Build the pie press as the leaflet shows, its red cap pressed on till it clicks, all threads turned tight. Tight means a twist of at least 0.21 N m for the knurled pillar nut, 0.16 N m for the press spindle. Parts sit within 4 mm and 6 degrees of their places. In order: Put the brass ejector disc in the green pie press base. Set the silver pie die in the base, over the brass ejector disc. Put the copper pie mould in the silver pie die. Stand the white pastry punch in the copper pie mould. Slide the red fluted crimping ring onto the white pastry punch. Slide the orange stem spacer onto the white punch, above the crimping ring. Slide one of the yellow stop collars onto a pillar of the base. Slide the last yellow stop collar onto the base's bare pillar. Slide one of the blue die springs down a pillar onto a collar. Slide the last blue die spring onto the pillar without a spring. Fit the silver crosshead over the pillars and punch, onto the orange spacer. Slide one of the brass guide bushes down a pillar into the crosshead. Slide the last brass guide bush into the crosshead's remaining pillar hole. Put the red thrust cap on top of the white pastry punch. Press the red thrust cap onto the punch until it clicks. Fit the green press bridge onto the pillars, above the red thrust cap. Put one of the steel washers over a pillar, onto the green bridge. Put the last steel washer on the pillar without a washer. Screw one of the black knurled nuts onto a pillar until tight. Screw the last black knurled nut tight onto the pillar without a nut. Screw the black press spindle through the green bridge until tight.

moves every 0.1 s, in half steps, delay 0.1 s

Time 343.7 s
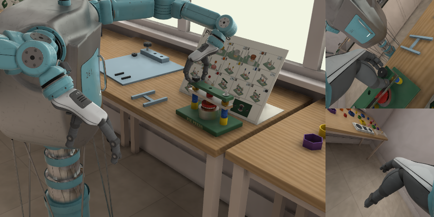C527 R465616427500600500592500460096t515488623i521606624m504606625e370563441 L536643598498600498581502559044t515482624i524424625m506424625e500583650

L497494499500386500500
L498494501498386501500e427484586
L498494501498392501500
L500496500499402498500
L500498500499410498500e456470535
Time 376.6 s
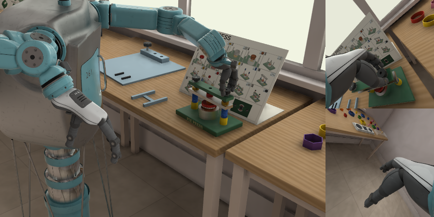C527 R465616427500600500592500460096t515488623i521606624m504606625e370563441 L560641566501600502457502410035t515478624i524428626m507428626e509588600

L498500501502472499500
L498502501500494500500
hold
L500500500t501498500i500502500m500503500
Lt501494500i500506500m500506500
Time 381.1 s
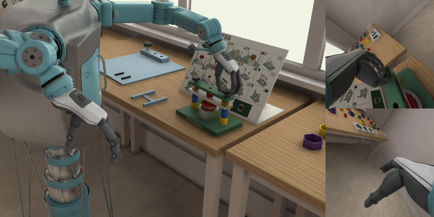C527 R465616428500600500592500460096t515488623i521606624m504606625e370563441 L560642566501600499420501559036t516478625i524427625m506428625e503591644

L501498497499398498500
L501500497499394498500
L502500499499390498500
L504500498500388500500e525504401
L502500499500388500500
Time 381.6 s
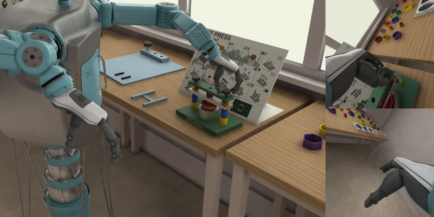C527 R465616428500600500592500460096t515488623i521606624m504606625e370563441 L560642566502600500405502468036t516478625i524428625m506428625e508592627

L500500500502388499500e512504385
L497504499503390501500e505486384
L497502499501398502500e499468386
L500500500500406500500e491472392
L502496499500436500500
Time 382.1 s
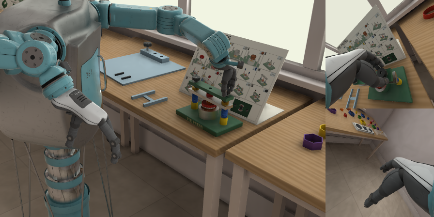C527 R465616427500600500591500460096t515488623i521606624m504606625e370563441 L560642566501600502470502404036t516479625i524428625m506428625e508588598

hold
L500500500500496500500
hold
Lt499498500i500502500m500502500
Lt499494500i500505500m500505500
hold
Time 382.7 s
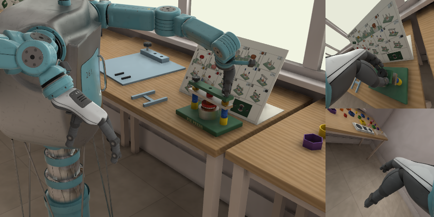C527 R465616428500600500592500460096t515488623i521606624m504606625e370563441 L560641566501600502482502402035t516478625i524429625m506428625e507588594

Lt500494500i500505500m500505500
Lt500500499i500505500m500505500
Li500505500m500500499
Lt500495499i500501500m500502499
Lt501487498i499502499m500503499
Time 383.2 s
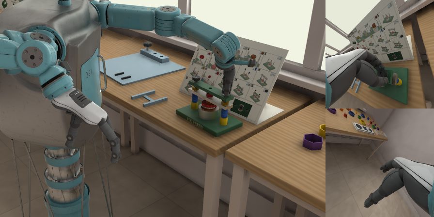C527 R465616428500600500592500460096t515488623i521606624m504606625e370563441 L560641566501600502482503402027t515476624i524435626m506433625e507588594

Lt502482496i499504498m500506498
Lt501486497
L501500502500502500500t501488497
L501500502500530500500
L501500502500568500500e514480576
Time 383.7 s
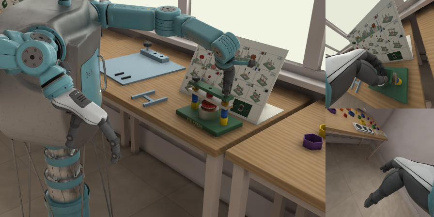C527 R465616427500600500592500460096t515488623i521606624m504606625e370563441 L560641566501600502479502402025t515473624i524434625m507433625e507588594

L499500503500592500500t501486496i499506498
L499500503500604500500t501484496i499507498m499507498
L501500502500612500500t501483495
L501500502500614500500e487482613
L499500503499614503500
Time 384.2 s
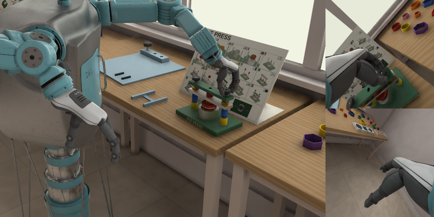C527 R465616427500600500592500460096t515488623i521606624m504606625e370563441 L560642566502600501411503454024t516473624i524435625m506434625e509583618

L499500503499616503500
L501500502500612500500e474500584
L499502503500600500500
L499502503498592501500e483494539
L502500504498584501500t499484496i499508498
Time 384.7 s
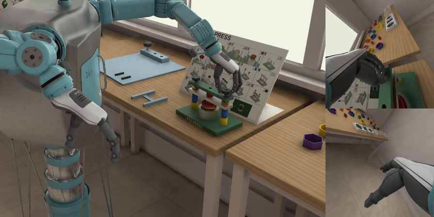C527 R465616428500600500592500460096t515488623i521606624m504606625e370563441 L560642566501600500412501547024t516473624i524434625m506434625e504582640

L503500503498580501500
L503500501498576501500
L503500501500580500500e508552482
L504500500500584500500e514566460
L503500501498586501500t498484496m501507498
